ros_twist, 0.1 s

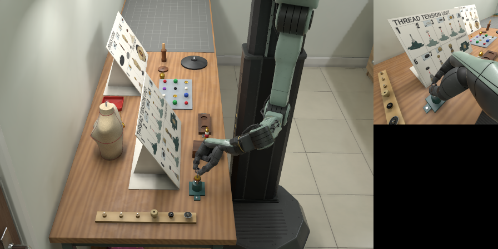R 362 -335 107, 33 -56 -76, -86 -50 0, 3, tips 19 40 149, 21 71 150, 8 53 77, -14 50 69. Base. Camera 1485 -431 1163, -79 3 -61, 3 100 2

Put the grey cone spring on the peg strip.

twist: {linear: {x: 0.048, y: -0.015, z: 0.078}, angular: {x: 0.00, y: 0.00, z: 0.00}}
gripper: {position: 0.000}
thumb: {thumb_x: 0.000, thumb_y: 0.000, thumb_z: 0.000}
index: {index_x: 0.000, index_y: 0.000, index_z: 0.000}
middle: {middle_x: 0.000, middle_y: 0.000, middle_z: 0.000}
ring: {ring_x: 0.000, ring_y: 0.000, ring_z: 0.000}
cmd_vel: {linear: {x: 0.000, y: 0.000}, angular: {z: 0.00}}
